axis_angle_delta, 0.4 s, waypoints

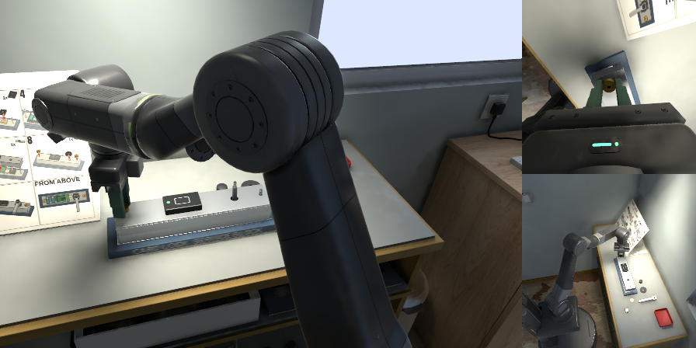R 563 288 93, 0 0 -100, 95 -30 0, 23. Base. Camera -51 255 587, 76 -29 -58, -31 -95 7

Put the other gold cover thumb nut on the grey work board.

position: -0.6 1.6 2.3; rotation: -0.02 0.01 1.00 3.9; gripper: 0.0
base: 0.0 0.0 0.0
